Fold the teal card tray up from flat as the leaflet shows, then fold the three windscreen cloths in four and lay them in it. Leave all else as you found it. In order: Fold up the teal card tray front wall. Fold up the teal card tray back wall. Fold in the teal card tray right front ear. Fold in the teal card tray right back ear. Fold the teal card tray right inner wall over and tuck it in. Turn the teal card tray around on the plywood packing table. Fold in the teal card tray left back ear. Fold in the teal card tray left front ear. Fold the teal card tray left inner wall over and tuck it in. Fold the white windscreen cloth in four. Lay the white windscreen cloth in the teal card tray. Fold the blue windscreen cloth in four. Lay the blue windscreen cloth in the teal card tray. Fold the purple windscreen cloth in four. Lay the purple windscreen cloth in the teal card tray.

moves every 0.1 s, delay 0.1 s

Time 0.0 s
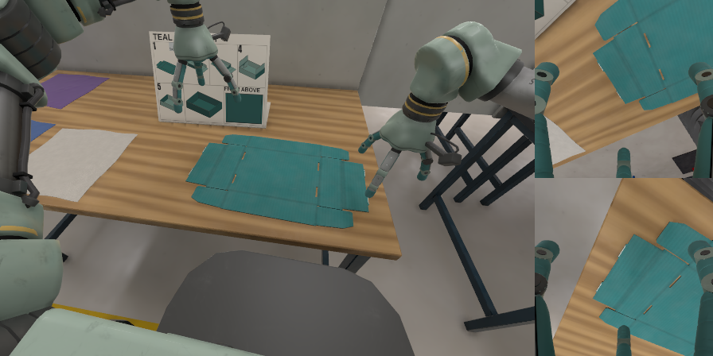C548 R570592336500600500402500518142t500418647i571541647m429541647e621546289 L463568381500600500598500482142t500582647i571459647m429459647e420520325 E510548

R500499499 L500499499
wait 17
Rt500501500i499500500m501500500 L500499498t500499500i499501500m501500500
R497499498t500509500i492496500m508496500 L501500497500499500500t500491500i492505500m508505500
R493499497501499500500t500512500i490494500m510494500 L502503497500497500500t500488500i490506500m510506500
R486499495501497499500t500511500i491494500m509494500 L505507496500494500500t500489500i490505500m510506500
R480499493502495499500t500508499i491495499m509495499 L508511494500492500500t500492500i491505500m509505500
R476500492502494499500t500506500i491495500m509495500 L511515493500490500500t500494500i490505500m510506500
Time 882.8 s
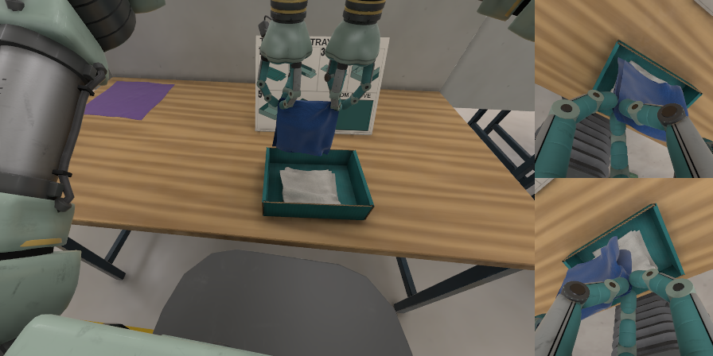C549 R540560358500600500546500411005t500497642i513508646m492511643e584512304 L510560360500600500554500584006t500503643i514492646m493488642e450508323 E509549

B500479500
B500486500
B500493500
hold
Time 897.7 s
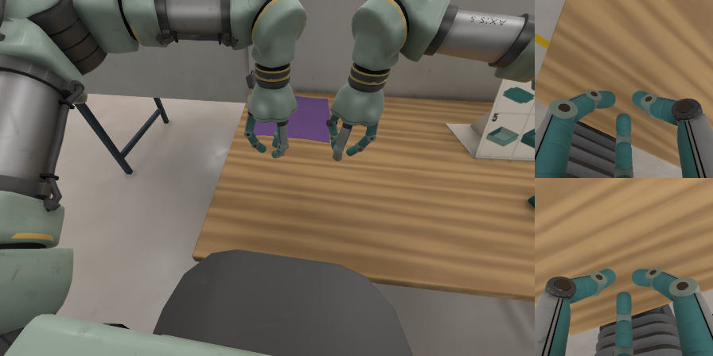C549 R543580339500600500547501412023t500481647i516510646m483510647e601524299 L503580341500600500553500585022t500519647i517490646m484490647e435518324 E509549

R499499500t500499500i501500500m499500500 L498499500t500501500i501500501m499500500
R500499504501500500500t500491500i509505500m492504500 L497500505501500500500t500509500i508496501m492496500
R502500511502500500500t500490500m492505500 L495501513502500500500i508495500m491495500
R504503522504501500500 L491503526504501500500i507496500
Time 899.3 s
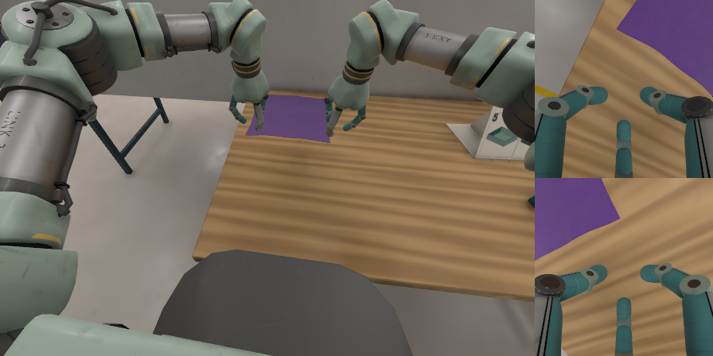C549 R549589377499598521542519411042t500471647i525515646m475514647e590534307 L490589384504598521557481580042t500529647i525486647m475485647e434528327 E509549

R506514533509502501500 L491514537509502499500
R505514532509502501500 L492514535509502499500
R504515530508502501500 L494514533508502499500
R504515529508502500500 L495515531508502499500
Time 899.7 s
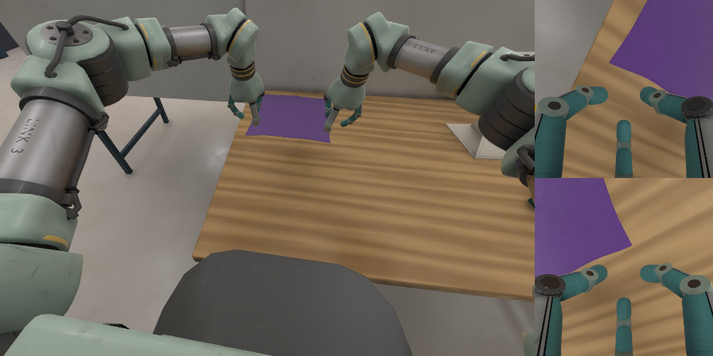C549 R551594387499596529540527412042t500471647i525515646m475514647e587539309 L487594396505596529559474576042t500529647i525486647m475485647e435533328 E509549

R504515527508502500500 L496516529508502499500
R504516526507502500500 L497516527507501500500
R504516524506501500500 L499516525506501500500
R503518522505501500500 L500517523505501500500
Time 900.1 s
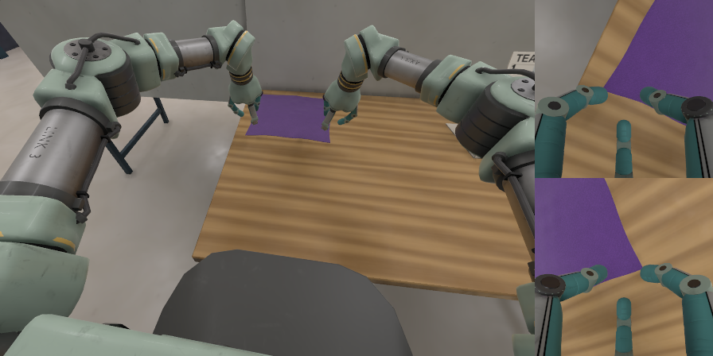C549 R552599396499593536538534414042t500471647i525515646m475514647e583544311 L486599405506593536560468573042t500529647i525486647m475485647e438539330 E509549

R501518520504500500500 L500518521504500499500
R501519518504500500500 L500519519504500499500
R499518516504500500500 L500519516504500499500
R500516512 L500516512
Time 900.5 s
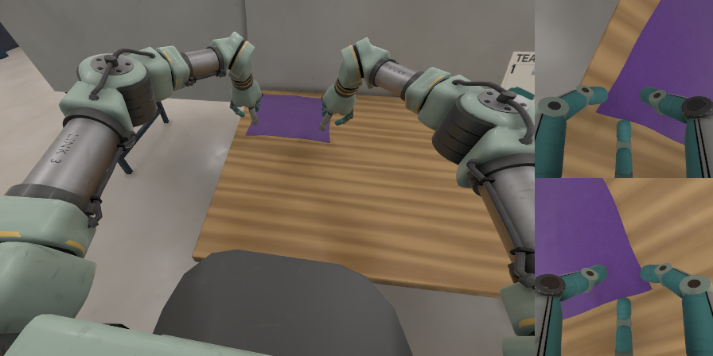C549 R552605403499592540538537415042t500471647i525515646m475514647e577549313 L486604412507592539560465572042t500529647i525486647m475485647e442544331 E509549

R499511508 L501511508
R500506504
R500502501501500500500 L500502501
hold
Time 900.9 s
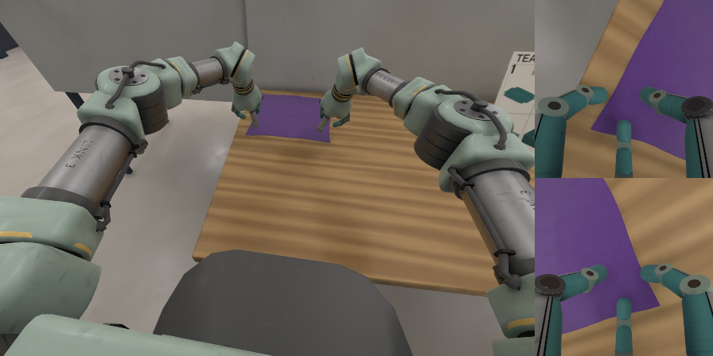C549 R552608406499591542537539416042t500471647i525515646m475514647e574552314 L486608416507591541560463571042t500529647i525486647m475485647e445547331 E509549

hold
hold
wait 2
R500498496 L500498497
R501498495
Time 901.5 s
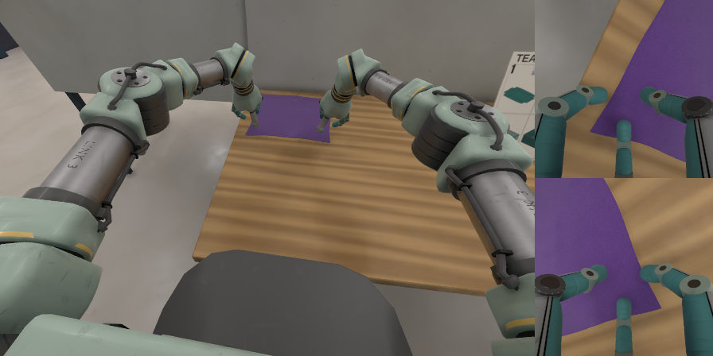C549 R552609407499591542537539416042t500471647i525515646m475514647e574552314 L486609416507591541560463571042t500529647i525486647m475485647e445547331 E509549

hold
L500498497
L500498497
hold
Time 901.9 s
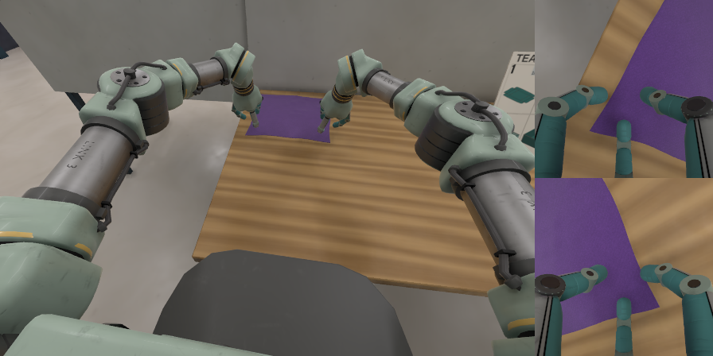C549 R552609406499591542537539416042t500471647i525515646m475514647e575552314 L486609416507591541560463571042t500529647i525486647m475485647e445547331 E509549

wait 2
R500499498 L500499498
R500501498 L500501498
R500504498 L500503498
R500506497 L500506498
R500508497 L500508498
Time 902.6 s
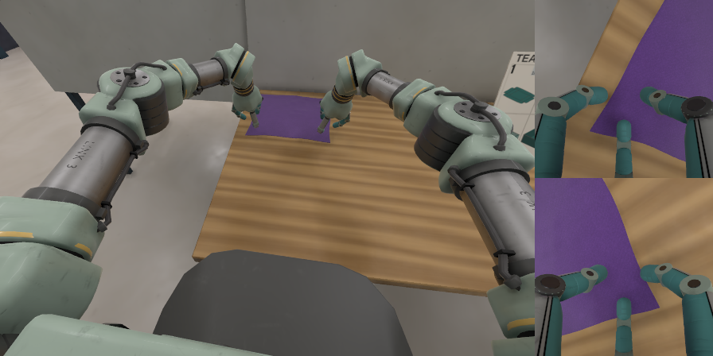C549 R552609406499591542537539416042t500471647i525515646m475514647e575552314 L486609416507591541560463571042t500529647i525486647m475485647e445548331 E509549

R500509497 L500509497
R500509497 L500509497
R500508498 L500508497
R500506498 L499506498
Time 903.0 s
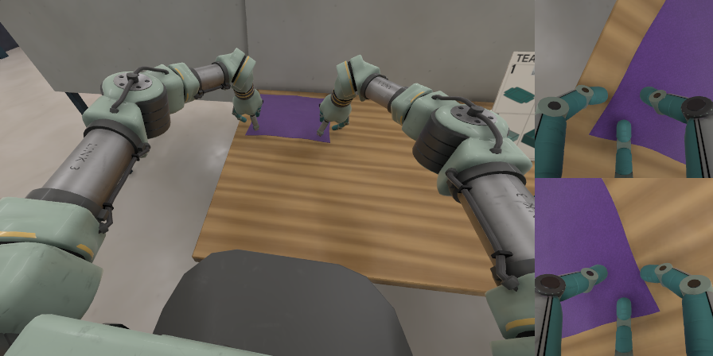C549 R552612406499591542537539416042t500471647i525515646m475514647e575554314 L486612416507591541560463571042t500529647i525486647m475485647e445550331 E509549

R500504498 L500504498
L500502498
hold
hold
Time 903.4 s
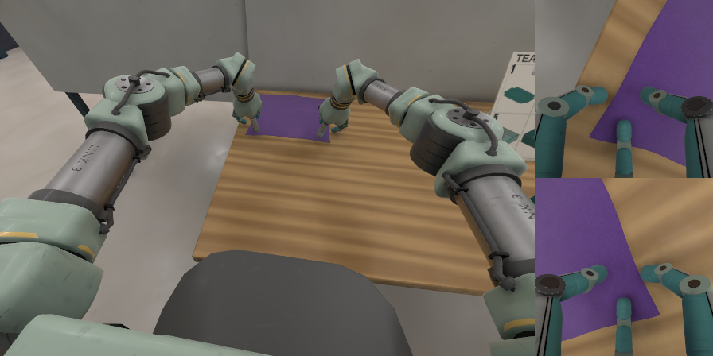C549 R552614406499591542537539416042t500471647i525515646m475514646e575555314 L486614415507591541560463571041t500529647i525486647m476486646e445550331 E509549

hold
hold
R500500498
hold
Lm498499501
R500500498m499501501
Rm498502501
Lm498498502
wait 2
R500500495 L499500495m497498501
R500500491 L499500491
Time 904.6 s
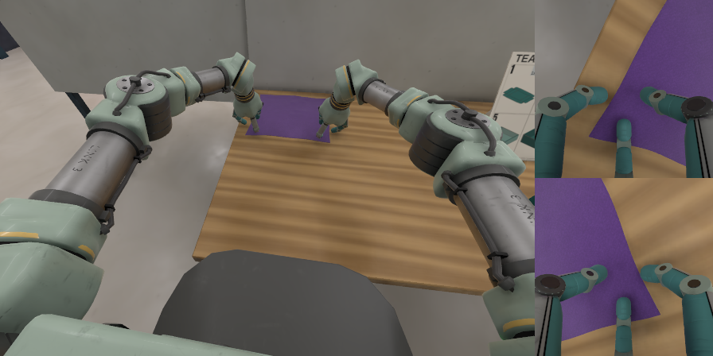C549 R552614406499591542537539416041t500471647i525515646m476514646e575555314 L486614416508591541560463571041t500529647i525486647m476486647e445551331 E509549

R499500483499500500500m497503501 L498500483m497497501
R499500476 L498500476499500500500
R498499469498500499500m496504502 L498500470498500501500m496496502
R498499466498500499500m496505502 L498500466m496495502
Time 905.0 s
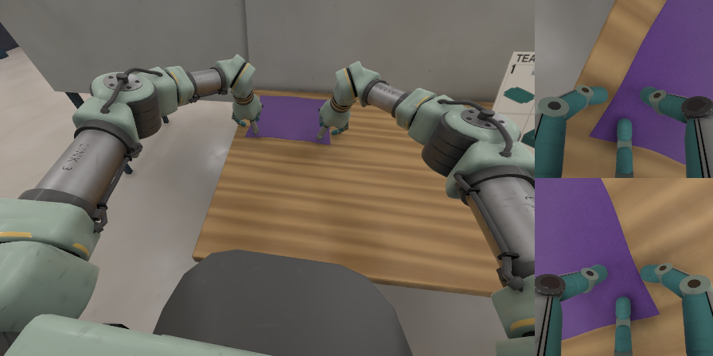C549 R552614401499591541537539416041t500471647i525515646m476513646e582554312 L486614410507591541560463571040t500529647i525486647m476487646e439549331 E509549

R498500464497500498500 L498500465498500501500m495495502
R498500464 L498500464498500500500
R498501464497501499500m496505501 L497500465497500500500
R498501464497501499500 L498500464m495495502
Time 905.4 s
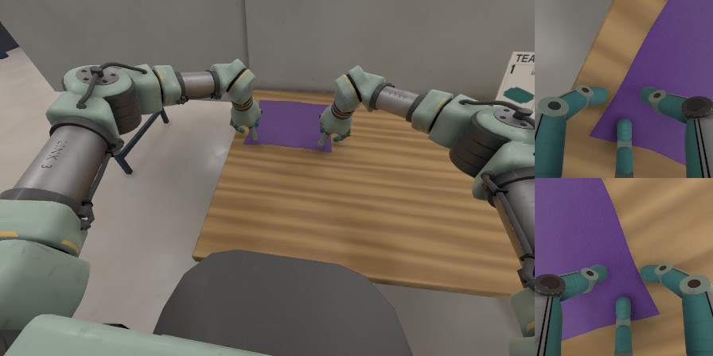C549 R551614391500592539538536415041t500471647i525515646m476513646e590552309 L485614401507592539560465572041t500529647i525486647m476487647e431546330 E509549

R498501464 L498500465497500501500m495494501
R498500464497500499500m496506502 L498500464
R498500464497500499500 L497501464497500501500
R498500464497500498500m495506502 L497501464
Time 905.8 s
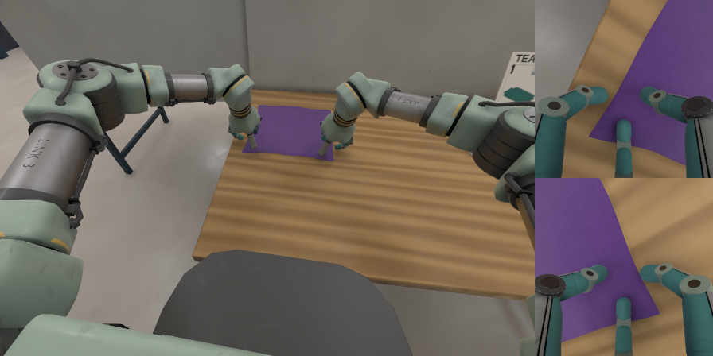C549 R551614381501593537538534414042t500471647i525515646m475514646e596550307 L485614390507593537560467573042t500529647i525486647m475485646e425543328 E509549

R498501464 L497501464497500501500
R497501465497500498500 L497501465
R498501465 L497500465497500501500
R497501465497500499500 L497500465m495495502
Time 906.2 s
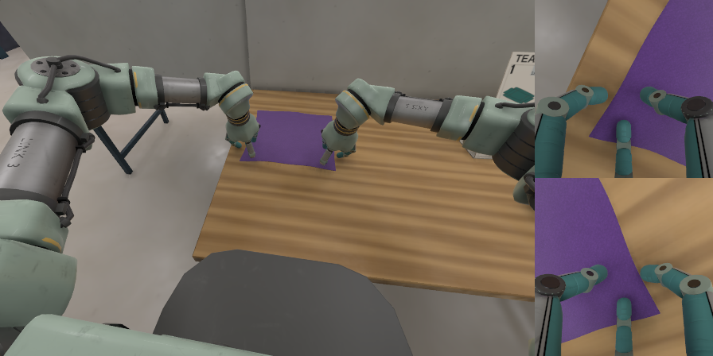C549 R550614371503594535538531413042t500471647i525515646m475515646e601548304 L484614380506594534561469573042t500529647i525486647m475485646e421542327 E509549

R498501464497501499500 L497500465497500501500
R498501464497501499500m495505502e510502494 L497501464497500501500
R498501464497501499500 L497501464497500501500m496496502
R498501464497500499500 L497501465497500501500
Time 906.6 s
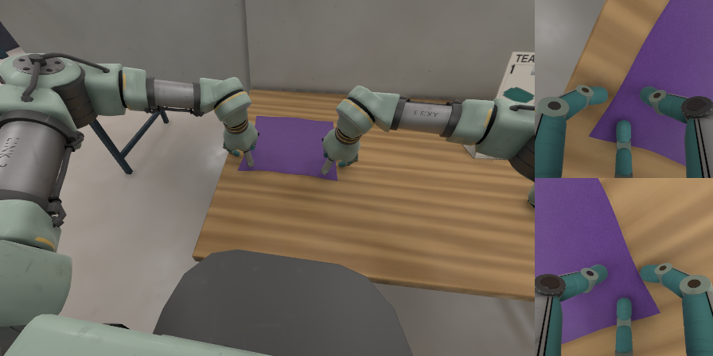C549 R549614361504595532538529412042t500471647i525515646m475515646e604547302 L484614370506595532561472574042t500529647i525486647m475485646e417540325 E509549

R498501465497500499500 L497501465497500501500
R497501465496500499500 L497501465497500500500
R497501465 L497501465497500501500
R497501464496500500500 L497501464497500501500
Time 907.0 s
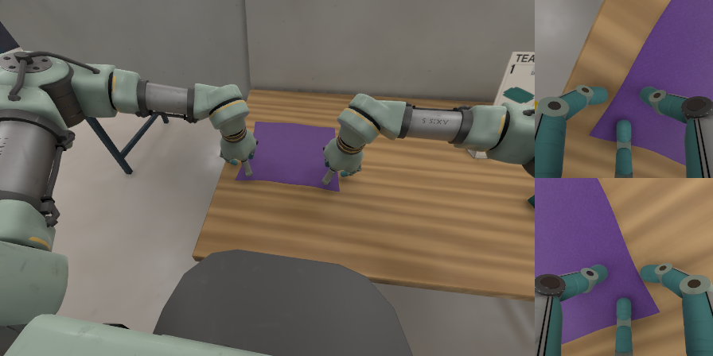C549 R549614351504595530538526411042t500471647i525515646m475514646e607547300 L483614360505596529561474575042t500529647i525486647m475485646e414539324 E509549

R497501464 L498501465497500501500
R498501464497500499500 L497501464
R498501464497500499500 L497501465497500501500
R498501465497500499500 L497501464
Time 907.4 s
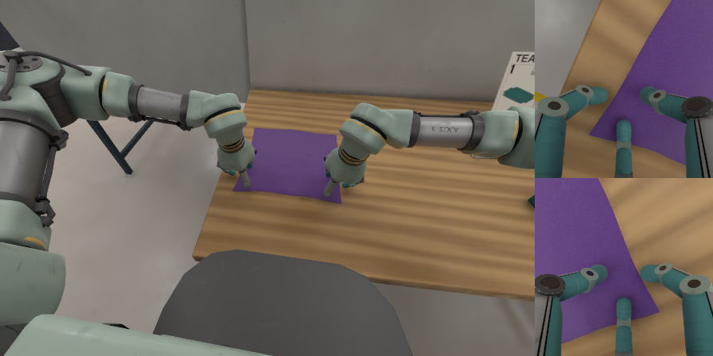C549 R548614341504596527538523411042t500471647i525515646m475515647e609546299 L482614350505596527561476576042t500529647i525486647m475486646e413539323 E509549

R498502465497500499500 L497501465497500501500
R498502465497500499500 L497501465
R498502464497500499500 L497501465497500501500m495496503
R498502464496501499500 L497501465e499499500
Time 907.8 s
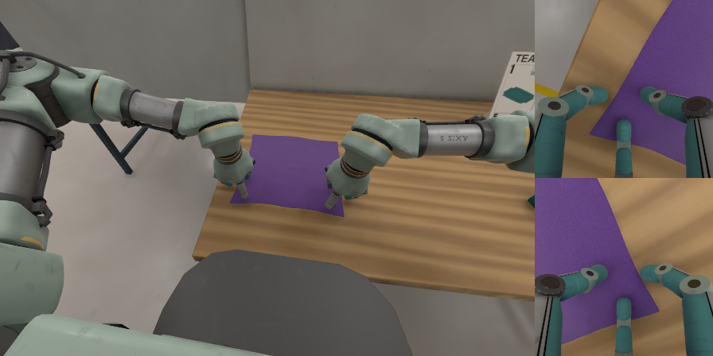C549 R547615331505597524538521410042t500471647i525515646m475514646e611546298 L481615340504597524561478576041t500529647i525486647m475486646e412538323 E509549

R497502465 L497501465497500501500e500498500
R498502467497500499500 L497501467497500501500m494494502
R498501472497500499500 L497501472
R499501478 L498501479
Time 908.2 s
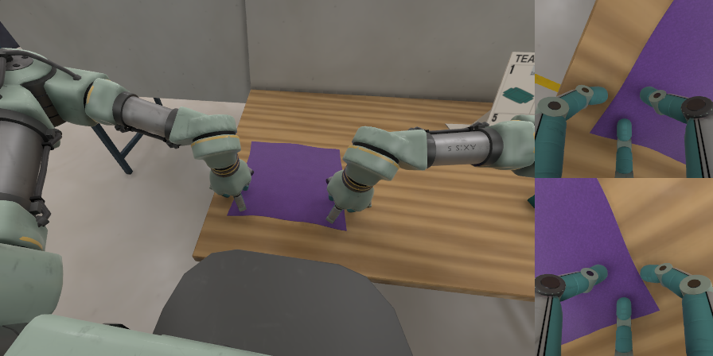C549 R546615322505598522538518409042t500471647i525515646m476514646e611546297 L481615331504598521561481577041t500529647i525486647m476486647e411538323 E509549

L499501486m494494502
Rm494505503
R500501496
hold
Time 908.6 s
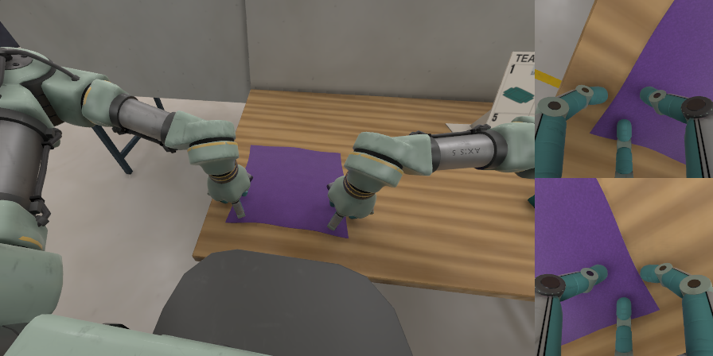C549 R546615319506598520538516409041t500471647i525515646m476514647e611546297 L481615328504598521561481577042t500529647i525486647m475486647e412538323 E509549

Rm493506502
Lm494494502
Lm494494501
R500499498 L499499498m494493501
R500497498m493507502 L499497499
R500493498 L499492499
R500489499500500500500 L500489500
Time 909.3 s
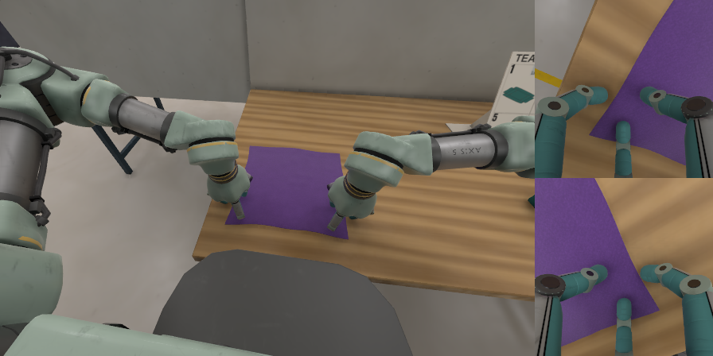C549 R546614319506598520538516409044t500471647i525515646m473517647e611545297 L480614328503598520561482577045t500529647i525486647m472482647e411537323 E509549

R502486503498500501500m496503501 L500485504498501500500m498498501
R506484509496500501500m502498500 L500484510495501500500m503504500
R511486518494500502500m505495499 L499485520493500501500m505505499
R515488526492500502500m505495498 L499488529492500501500m505505499
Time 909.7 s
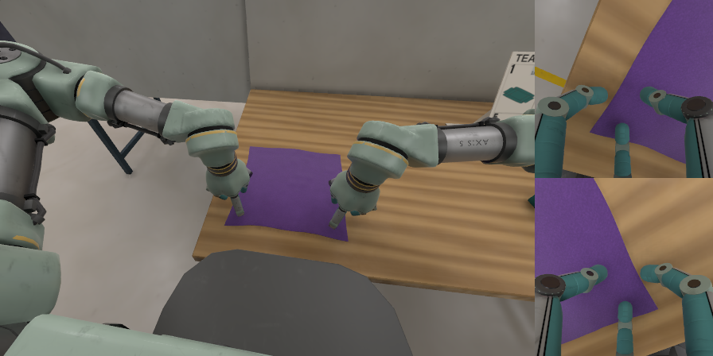C549 R548610321505598517538514408046t500471647i525515646m471518648e612543296 L480610330503598517562485577045t500529647i525486647m472482648e411535322 E509549

R517492531492500503500 L499492533492500502500m503503499
R517495533492500503500m502498499 L501495534492500501500
R515498532493500502500 L502498533493500501500
R514501531494500502500 L503501532493499501500
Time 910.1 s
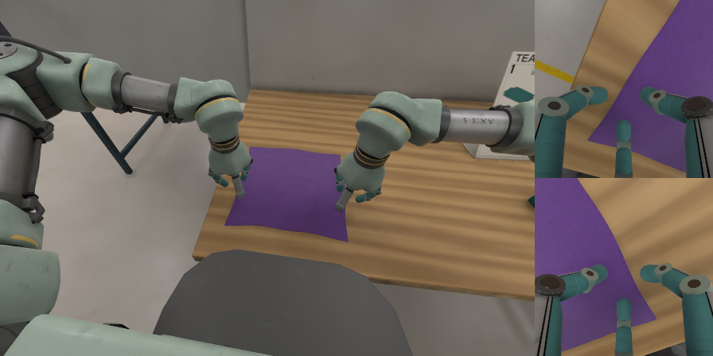C549 R552609330502600508537507407043t500471647i525515646m474515647e614542295 L480608340502600508562492578042t500529647i525486647m475485647e412534322 E509549

R512503530494499502500 L503504531494499501500
R511506529494499502500 L503506529494499501500
R509506524 L502506524495500501500
R507505518497500501500 L502505517
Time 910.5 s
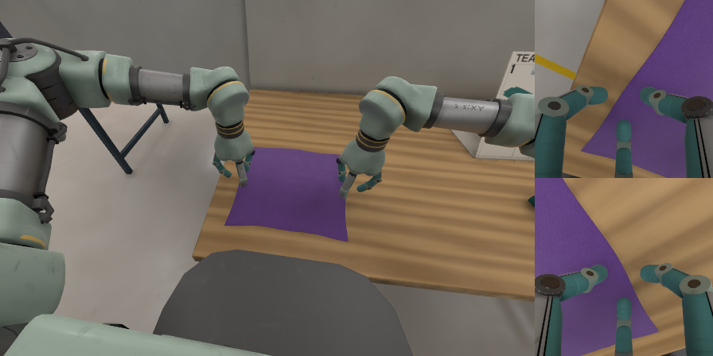C549 R556610339500600501538501408042t500471647i525515646m475514647e612543296 L481610349500600502561498579042t500529647i525486647m475485647e416536324 E509549

R504503510 L501503510
hold
hold
L500499499500500500500
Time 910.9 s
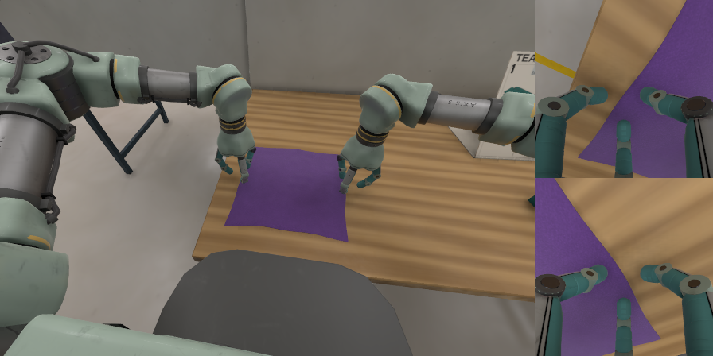C549 R557611341500600500538500407042t500471647i525515646m475514647e611544297 L481611351500600500561500579042t500529647i525486647m475485647e418536325 E509549

hold
hold
hold
hold
R499498500 L500499500
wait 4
R500499498
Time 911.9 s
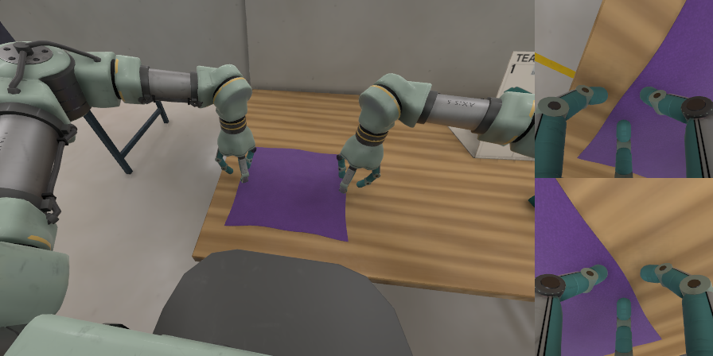C549 R557611342500600500538500407042t500471647i525515646m475514647e611544297 L481611352500600500561500579042t500529647i525486647m475485647e418537325 E509549

R500501497 L499500498
R501503496 L499503497
R501505495500501500500 L498505496500501500500
R501506495 L499507496
R501507496 L499507496
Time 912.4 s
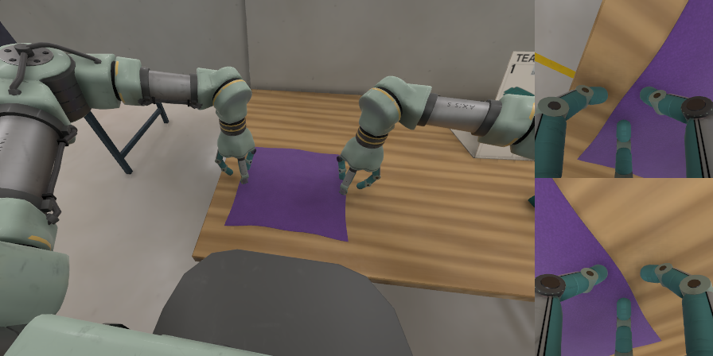C549 R557613341500600500537500407042t500471647i525515646m475514647e611545297 L481613351500600500562500579042t500529647i525486647m475485647e417537325 E509549

R500508497500501500500 L500508497500501500500
R500508498 L499508498
R500507498 L500507499
R500505499 L500505499
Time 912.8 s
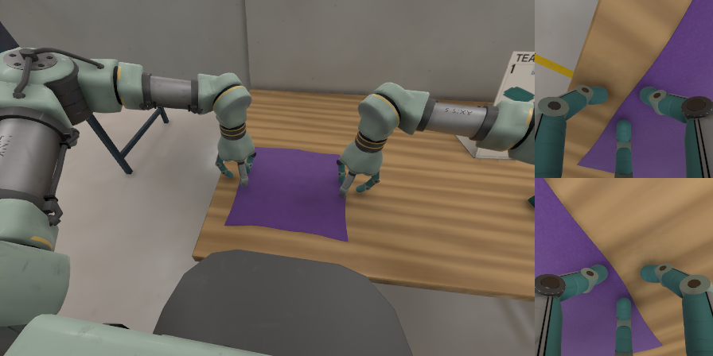C549 R557615340500600500537500407042t500471647i525515646m475514647e612546297 L481615351500600500562500578042t500529647i525486647m475485647e417539325 E509549

hold
R500501499
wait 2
R499501499t500505500i496498500m504498500 Lt500495500i495503500m504503500
L501501499
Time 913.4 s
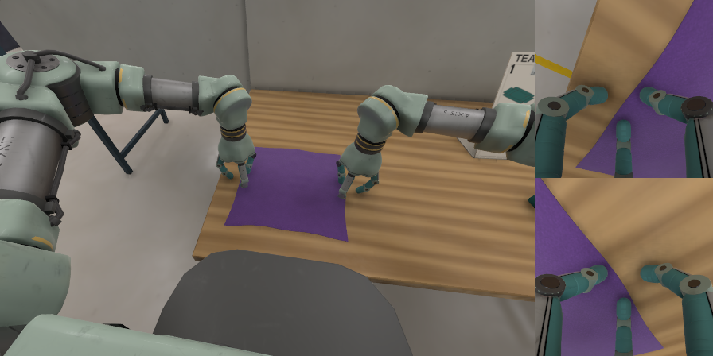C549 R557616341500600500536500407042t500471647i525515646m475514646e612547297 L481616351500600500562500578041t500528647i525486647m475485647e418539325 E509549

R498501500t500505500i496498500 Lt500495500m504503500
Rt500505500i496497500m504498500 L501501498t500494500i495503500m504503500
R498501499t500505500i496497500 L501501498i495503500m504502500
R498501499t500505500i496497500m503498500 L502501498t500495500i495503500m504502500
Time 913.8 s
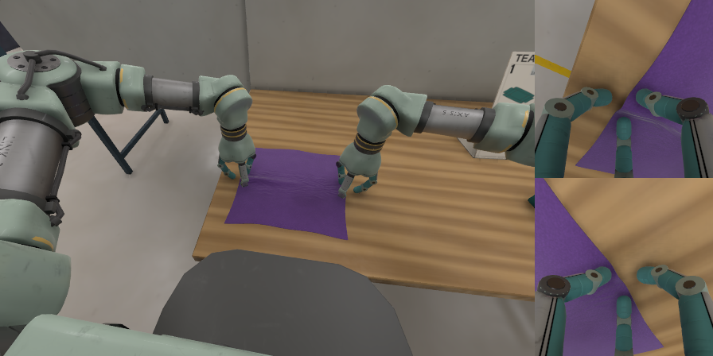C549 R556616341500600500536500407031t500477647i520512646m479512646e611547297 L481616351500600500562500578029t500522647i519489647m480488647e418539326 E509549

R498501499t500505500i496498500m503498500 Lt500494500i495503500m504502500
R498501499t500505500i496498500m503498500 L502501498t500494500i495503500m504503500
R498501499t500505500i496498500m503498500 Lt500494500i495503500m504503500
R498501499t500505500i496498500m503498500 L501502498t500494500i495503500m504503500
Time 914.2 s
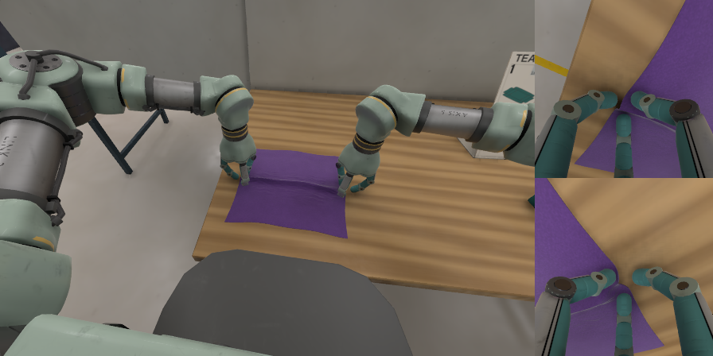C549 R556616341500600501537501407022t500482647i516509647m482511646e611547298 L482616351500600500562500578017t500516647i513492647m484491647e418539326 E509549

R498501499t500505500i496497500m503498500 L501502498t500494500i495503500m504502500
Rt500505500i496497500m504498500 L501502498t500494500i495503500m505502500
R498501499t500505500i496497500m504498500 L501502498t500494500i494503500m505502500
Rt500505500i495498500m504498500 Lt500494500i494503499m505503500
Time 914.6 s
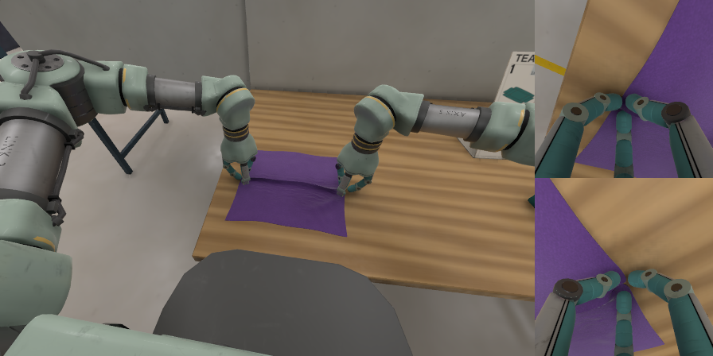C549 R555616341500600501537501407012t500488647i511506647m485509646e610547298 L483616351501600500562499578006t500509647i508495648m488493647e419539326 E509549

Rt500505500i495498500m504498500 L500502498t500494500i494504499m505503500
Rt500505500i495498500m504497500 Lt500499499i493504498m506503499
Rt500505500i495497500m504497500 Lt500494496i492505495m507504496
Rt500501500i495497500m505497500 Lt500485492i482510488m517510490
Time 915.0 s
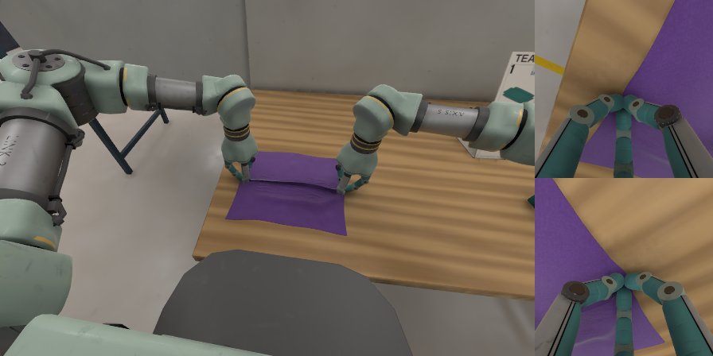C549 R555616341500600501537501407004t500492647i507505647m488507647e610547298 L483615351500600500562500578001t500507648i506497649m490494648e419539326 E509549

Rt500500499i494496499m505497499 Lt500478488i474514480m525514482
Rt500505497i494496496m506497497 Lt500477486i472515478m527515480
Rt500514493i485491489m514492491 Li473516478
Rt500520489i478487482m521488485 Lt500479487
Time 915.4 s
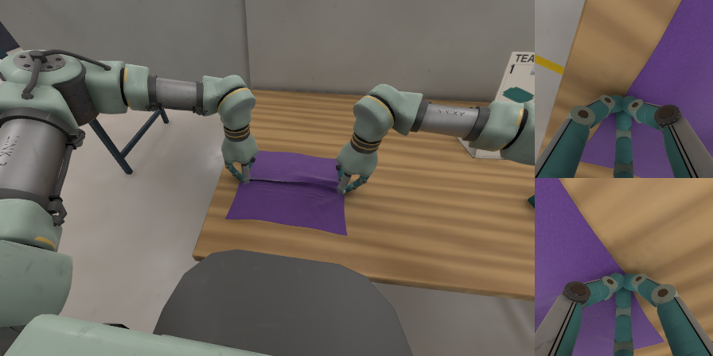C549 R555616341500600500536500407000t500493647i504503648m492505646e610547298 L483616351500600500562500578000t500505647i505496648m491494647e419539326 E509549

Rt500521487i476484479m522488483
hold
Rt500520488
Rm521489484
hold
R500500498 L499501499
R500498498 L499499499
R500495498 L499495499
R500491499 L499492499
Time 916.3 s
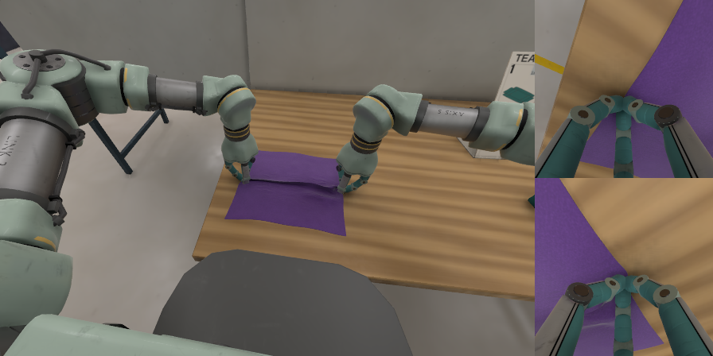C549 R555616341500600500537500407000t500495646i503505647m493503645e610547298 L483616351500600500562500578000t500505647i505496648m491494647e419539326 E509549

R500487499 L499488498
R500485499 L500485498
R500485498 L500485498
R500486499 L500485499
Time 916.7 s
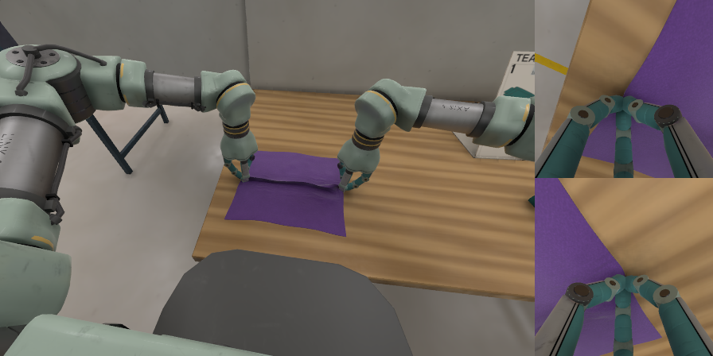C549 R555612341500600500536500407000t500495647i503505647m493503645e610544298 L483612350500600500562500578000t500505647i505496648m491494647e419537325 E509549

R500488499 L500488500
R500491499 L500491500
R499494499
hold
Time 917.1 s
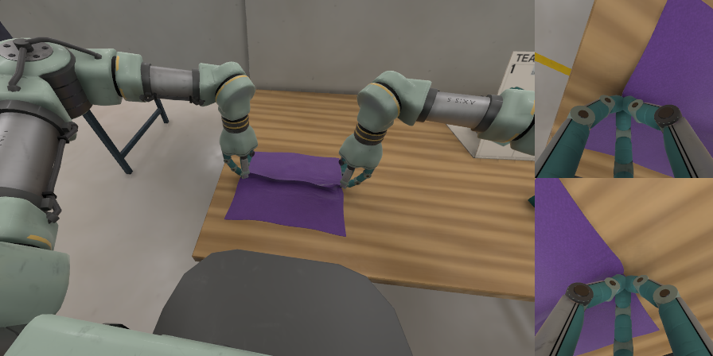C549 R555609341500600500537500407000t500495647i503505647m493503645e610543297 L483609350500600500562500578000t500505647i505496648m491494647e419535325 E509549

Rt500517489i479486483m518491487
Rt500510494i487490490m511495494
Rt500503498i496496497m502500499
Rt500502498i497496497m501501499
Rt500502498i497497497
Rt500497499i502500498m498503500
Rt500486500i512505500m491507501
